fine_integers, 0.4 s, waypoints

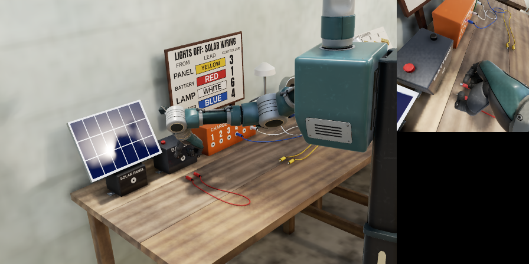R 646 -151 83, 36 5 -93, -30 -94 -17, 13, tips 17 27 106, 17 66 108, 6 43 74, -10 40 66, -21 40 59. Base. Camera -242 1016 770, 53 -76 -37, -83 -54 -8
64644,-15087,8342,-29407,5021,-5409,1251,1713,2724,10622,1733,6628,10766,612,4323,7396,-1021,4014,6593,-2122,3950,5950,0,0,0

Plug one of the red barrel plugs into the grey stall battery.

58927,-12060,4319,-31074,4314,-5563,1292,1708,2676,10686,1725,6594,10761,610,4349,7378,-1027,4004,6587,-2091,3955,5959,3,18,1
